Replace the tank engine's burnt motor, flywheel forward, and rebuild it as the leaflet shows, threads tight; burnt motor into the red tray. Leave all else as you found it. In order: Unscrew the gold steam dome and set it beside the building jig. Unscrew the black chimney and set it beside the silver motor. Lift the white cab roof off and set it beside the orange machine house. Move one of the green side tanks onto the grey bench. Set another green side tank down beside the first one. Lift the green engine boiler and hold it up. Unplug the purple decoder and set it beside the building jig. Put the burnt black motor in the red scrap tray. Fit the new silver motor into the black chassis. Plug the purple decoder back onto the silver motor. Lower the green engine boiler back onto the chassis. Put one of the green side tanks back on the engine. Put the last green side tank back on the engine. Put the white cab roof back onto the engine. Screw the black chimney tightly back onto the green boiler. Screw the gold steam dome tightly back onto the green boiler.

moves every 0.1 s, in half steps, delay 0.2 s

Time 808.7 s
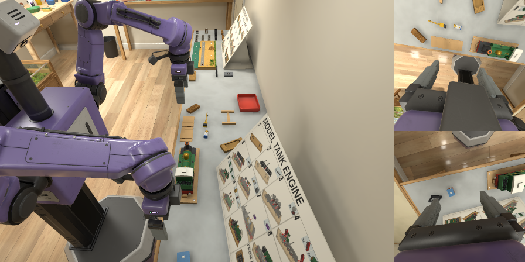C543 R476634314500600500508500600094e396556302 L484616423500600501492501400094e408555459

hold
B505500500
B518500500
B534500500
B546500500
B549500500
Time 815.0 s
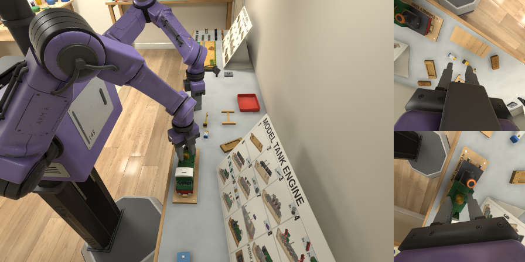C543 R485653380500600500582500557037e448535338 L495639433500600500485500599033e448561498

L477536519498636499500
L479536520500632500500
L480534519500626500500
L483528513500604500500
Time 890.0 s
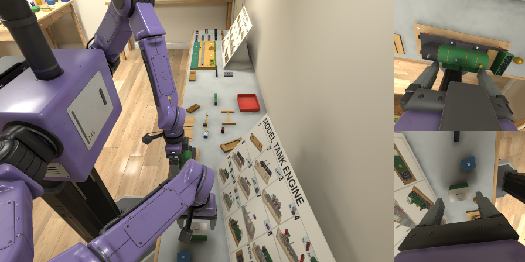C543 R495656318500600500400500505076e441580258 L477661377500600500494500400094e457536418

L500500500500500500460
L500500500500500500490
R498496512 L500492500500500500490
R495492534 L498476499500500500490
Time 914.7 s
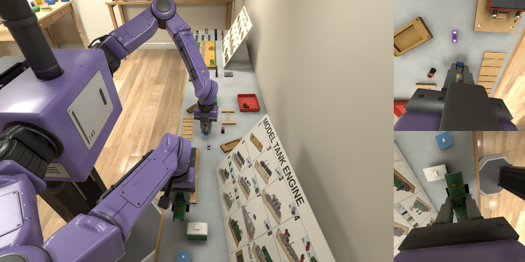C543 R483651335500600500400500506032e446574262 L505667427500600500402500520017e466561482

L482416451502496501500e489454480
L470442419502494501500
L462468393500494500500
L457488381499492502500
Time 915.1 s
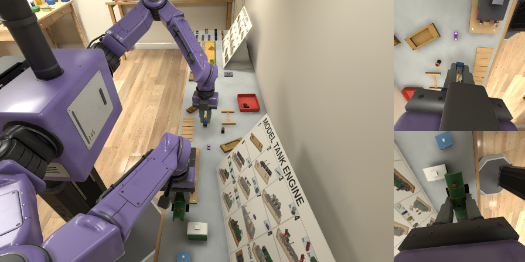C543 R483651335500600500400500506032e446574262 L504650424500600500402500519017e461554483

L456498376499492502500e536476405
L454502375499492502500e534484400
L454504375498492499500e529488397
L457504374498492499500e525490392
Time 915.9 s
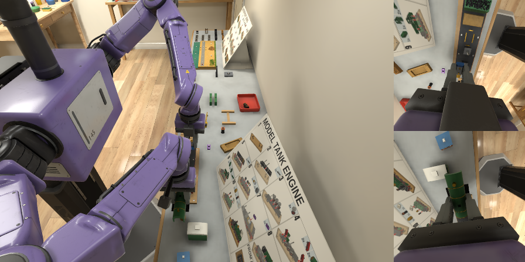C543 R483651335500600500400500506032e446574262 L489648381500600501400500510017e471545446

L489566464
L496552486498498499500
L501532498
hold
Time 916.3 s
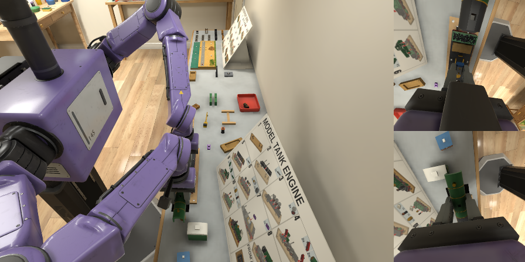C543 R483651335500600500400500506032e446574262 L485656371499600501400499508017e473549436

hold
hold
hold
hold
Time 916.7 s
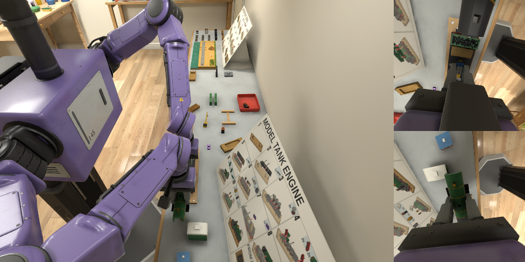C543 R483651335500600500400500506032e446574262 L485660370500600500400500507017e474551434

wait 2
L499500502
L499504502
L499506502
L500510500
L500510500
L500510500
L499510502
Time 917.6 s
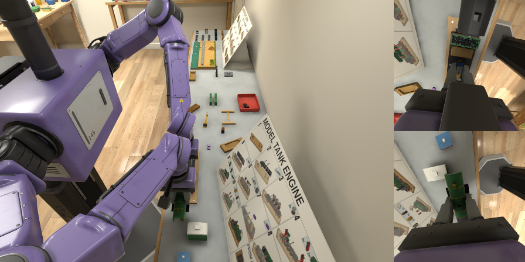C543 R483651335500600500400500506032e446574262 L485661370500600500400500507017e474551433

hold
L499504502
hold
hold
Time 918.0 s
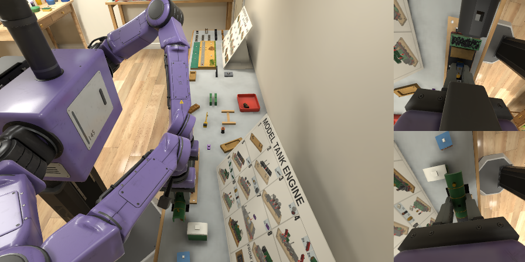C543 R483651335500600500400500506032e446574262 L485662370500600500400500507017e475552433

L500500500
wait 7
L500500500500500500514
L500500500500500500511
hold
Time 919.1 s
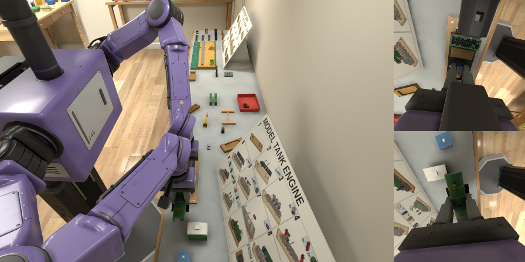C543 R483651335500600500400500506032e446574262 L485662370500600500400500507019e474552433

hold
L499494502
L499474502
L503452506
L513436526500498500500
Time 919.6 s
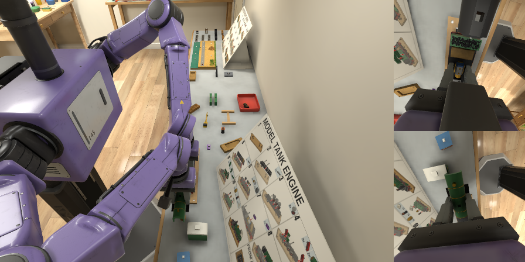C543 R483651335500600500400500506032e446574262 L485662370500600500400500507028e474552433

L529434554
L548452590e488486594
L566476618e492502611
L577496636e492516615
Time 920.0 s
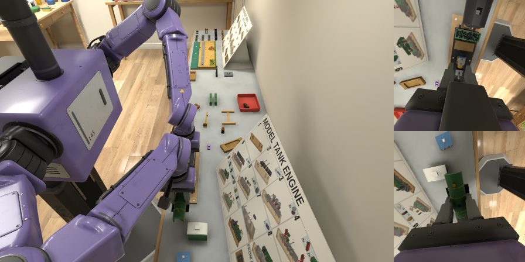C543 R483651335500600500400500506032e446574262 L487653374500600500400500507028e472547439

L578510639e490524607
L570526627e492532590
L558546609e501538567
L539574573e516546532
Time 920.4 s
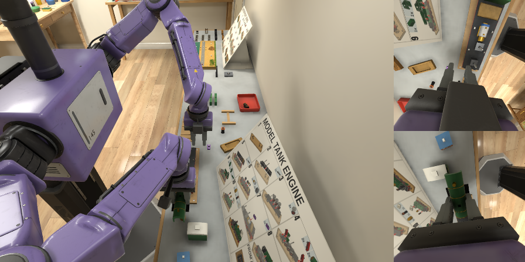C543 R483651335500600500400500506032e446575262 L499650395500600499400500506028e470548458

L521594540503498499500e529550502
L508592514
L502576504
L500546500
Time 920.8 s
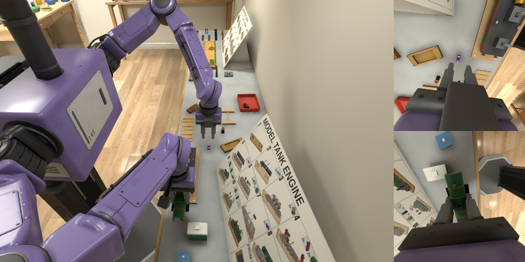C543 R483651335500600500400500506032e446574262 L507661409499600500400499506028e472555467

hold
hold
hold
hold
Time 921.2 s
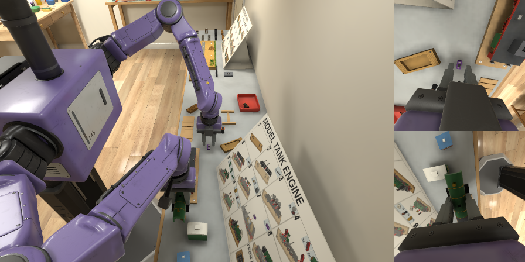C543 R483651335500600500400500506032e446574262 L507671410500600501400500506028e475560464

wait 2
L500510500498502499497
L501520498
L500526500
L501524498500502500500
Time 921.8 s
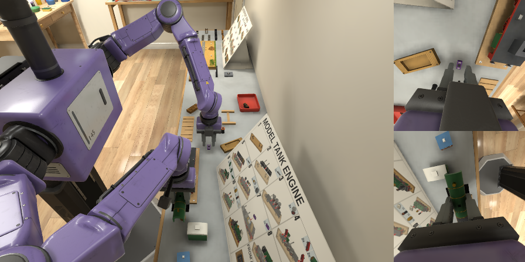C543 R483651335500600500400500506032e446574262 L507671410500600500400500506025e475560464

L500516500
hold
hold
hold
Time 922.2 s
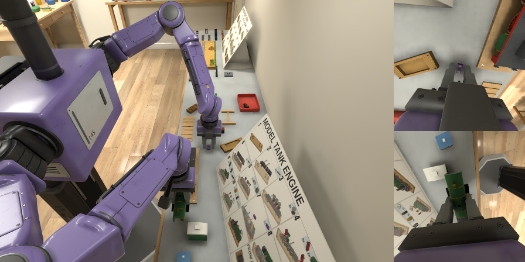C543 R483651335500600500400500506032e446574262 L508675409500600500400500507025e477563463

L498500499500500500475
hold
L500500500
hold
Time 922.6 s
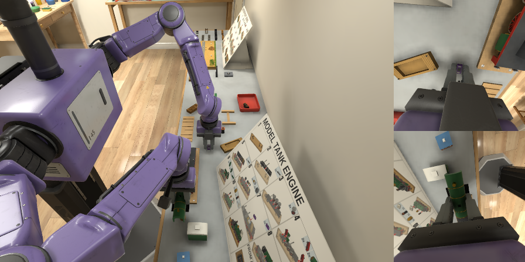C543 R483651335500600500400500506032e446574262 L507675409500600500400500507011e477563463

L500496500
L500484500
L500464500
L500436500
L500410500e468458528
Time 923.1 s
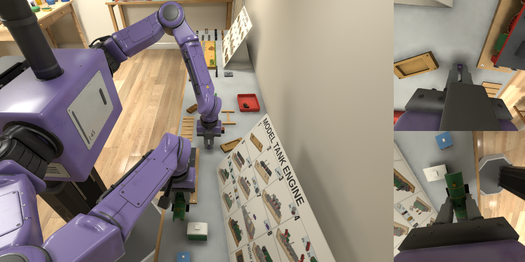C543 R483651335500600500400500506032e446574262 L508674409500600500400500507012e477562463

L498394496
L493392489499500502500
L478408462
L460434433
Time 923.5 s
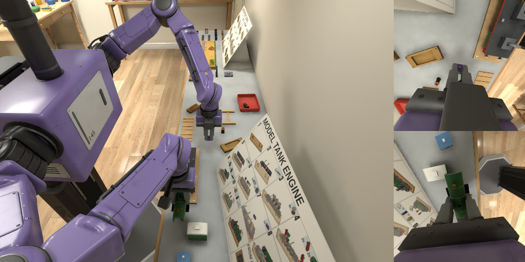C543 R483651335500600500400500506032e446575262 L507659409501600500400501507012e472556466

L444462404e503468437
L436484390e511476421
L433498383e515484409
L431506382e512490403
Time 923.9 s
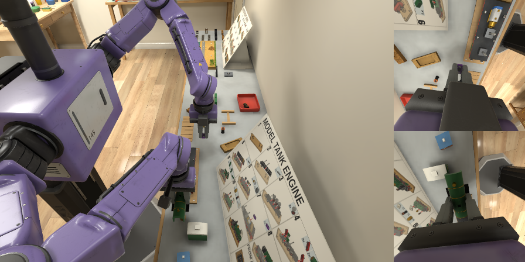C543 R483651335500600500400500506032e446575262 L501648398500600500400500507012e469548462

L434518386e514500400
L441532397e512510403
L457546427e512518422
L475552458e513524445
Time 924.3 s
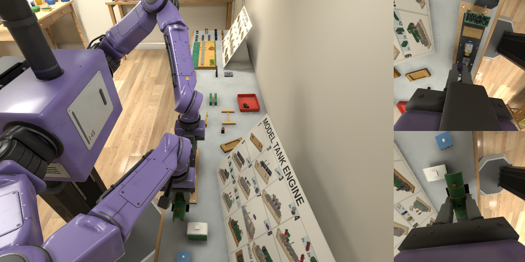C543 R483651335500600500400500506032e446574262 L489650378500600500400500507012e471546446

L491538483e511518472
L498520496e506510490
Le502504497
hold
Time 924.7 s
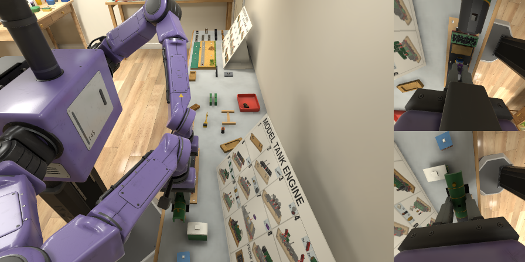C543 R483651335500600500400500506032e446574262 L485657371500600500400500507012e473549435

hold
hold
hold
L500500500
L500502500
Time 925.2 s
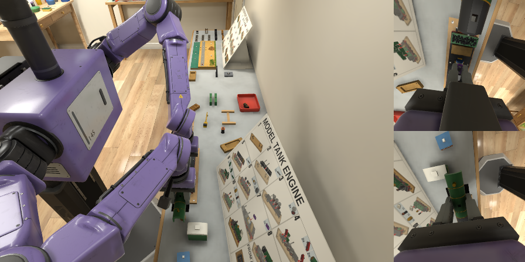C543 R483651335500600500400500506032e446574262 L485658371500600500400500507012e473549435

L501504498503498499500
L500506500
L500508500
L500508500500500500500
L500510500
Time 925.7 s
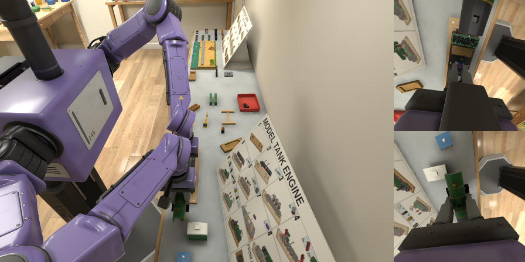C543 R483651335500600500400500506032e446574262 L485658370500600501400500506012e473549434

L500510500
L500510500
hold
L500500500
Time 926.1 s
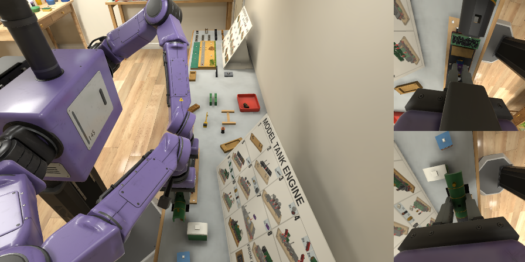C543 R483651335500600500400500506032e446574262 L485660370500600501400500506012e473550433

hold
hold
hold
hold
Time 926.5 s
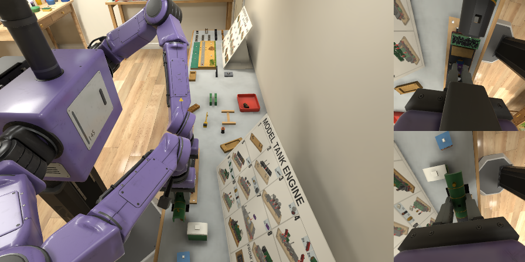C543 R483651335500600500400500506032e446574262 L485660370500600501400500506012e473550433

hold
L500500500500500500540
L500500500500500500540
L500500500500500500540
L499500502500500500540
L499500502500500500528
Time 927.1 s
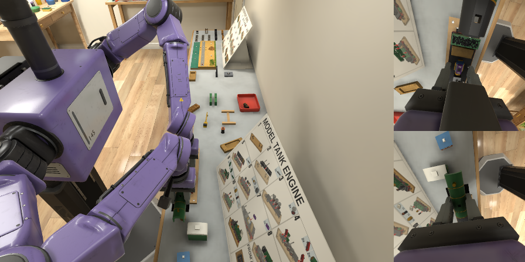C543 R483651335500600500400500506032e446574262 L485660370500600501400500506052e473550433

hold
L502490501
L501466503
R500496509 L503446518500494500500
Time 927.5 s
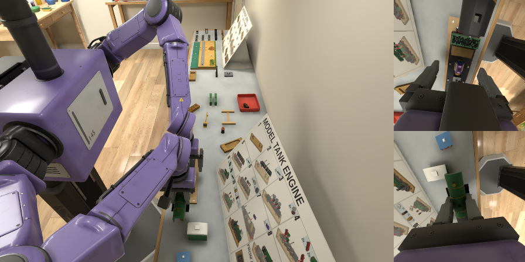C543 R483651335500600500400500506032e446574262 L485660370500600501400500506094e473550433

R500490532 L510440554500480500500
R503480564 L517450591500466500500
R505470600e565470572 L523470617500458500500e469466595
R508464624e574468593 L524488627500454500500e471476596
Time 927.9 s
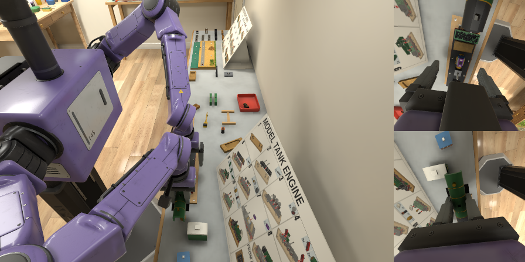C543 R483651336500600500400500506032e448574263 L486653373500600501400500503094e471546438

R506462635e572468608 L523500628500454500500
R505464636e565470616 L523502628500454500500
R505470636e556476620 L523502628502452501500
R504490627e548490613 L523502628502452501500
